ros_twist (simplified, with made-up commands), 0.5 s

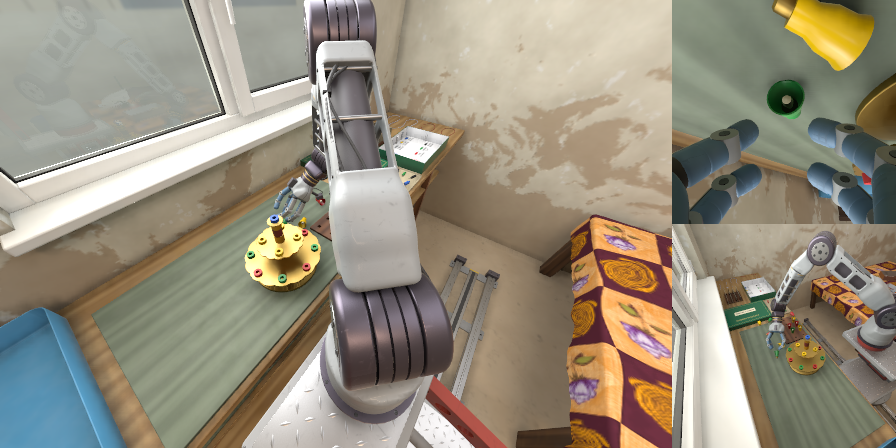R 771 -241 76, 37 59 -72, -85 53 0, 34, tips 19 -25 146, 18 25 147, -18 25 146, -18 -25 146. Base. Head -53 45. Camera 252 125 623, 43 -56 -71, -80 -60 0

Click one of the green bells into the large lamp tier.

twist: {linear: {x: -0.001, y: 0.012, z: -0.029}, angular: {x: 0.01, y: 0.01, z: 0.30}}
gripper: {position: 0.035}
thumb: {thumb_x: 0.000, thumb_y: 0.000, thumb_z: 0.000}
index: {index_x: 0.000, index_y: 0.000, index_z: 0.000}
middle: {middle_x: 0.000, middle_y: 0.000, middle_z: 0.000}
ring: {ring_x: 0.000, ring_y: 0.000, ring_z: 0.000}
cmd_vel: {linear: {x: 0.000, y: 0.000}, angular: {z: 0.000}}
head: {pan: 0.00, tilt: 0.00}
